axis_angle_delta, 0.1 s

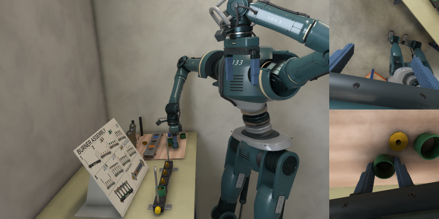R 212 -418 19, -1 0 -100, -34 -94 1, 36. L 290 308 475, 1 0 -100, 0 -100 0, 110. Base. Camera 842 1045 615, -36 -90 -24, -92 39 -8

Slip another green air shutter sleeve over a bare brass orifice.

right position: 0.0 0.0 0.5; rotation: -0.97 0.14 0.22 0.1; gripper: 0.0
left position: 0.0 0.0 0.0
